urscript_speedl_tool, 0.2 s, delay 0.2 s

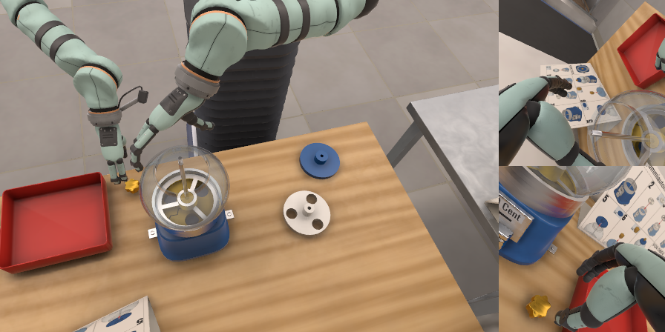R -232 708 395, 0 100 0, 11 0 -99, 50, tips 12 8 105, 18 70 105, 4 70 105. L -84 495 315, 10 98 -18, 80 3 60, 81, tips 12 29 91, 17 -109 92, 3 -108 93. Camera 825, 7 86 50, 100 -8 0

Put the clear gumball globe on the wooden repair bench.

speedl(in_tool([0.000, 0.000, 0.000, 0.00, 0.00, 0.00]), a=5) # right
rq_move(96) # right
set_thumb([0.000, 0.000, 0.000]) # right
set_index([0.000, 0.000, 0.000]) # right
set_middle([0.000, 0.000, 0.000]) # right
speedl(in_tool([0.003, -0.002, 0.024, 0.00, 0.00, 0.00]), a=5) # left
rq_move(0) # left
set_thumb([0.000, -0.022, 0.028]) # left
set_index([0.001, 0.025, 0.022]) # left
set_middle([0.000, 0.032, 0.027]) # left
